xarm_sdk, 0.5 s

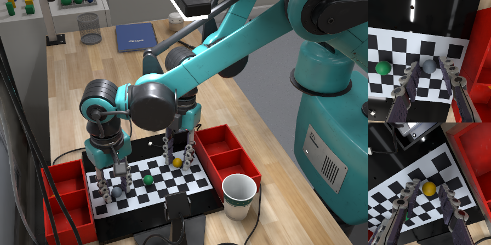R 493 -63 36, 10 12 -99, -74 67 1, 36. L 656 -13 36, 1 0 -100, 93 36 1, 36. Camera 664 570 716, -22 -73 -65, -96 29 0
right.set_servo_cartesian([492.8, -62.9, 36.3, 179.6, 9.3, -132.4])
right.set_gripper_position(265)
left.set_servo_cartesian([656.0, -13.5, 36.0, 179.6, 0.1, 111.2])
left.set_gripper_position(265)

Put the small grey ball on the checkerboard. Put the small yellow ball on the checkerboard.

right.set_servo_cartesian([485.1, -76.0, 83.4, 179.8, 9.4, -132.3])
left.set_servo_cartesian([653.4, -2.5, 84.8, 179.6, 0.1, 111.2])
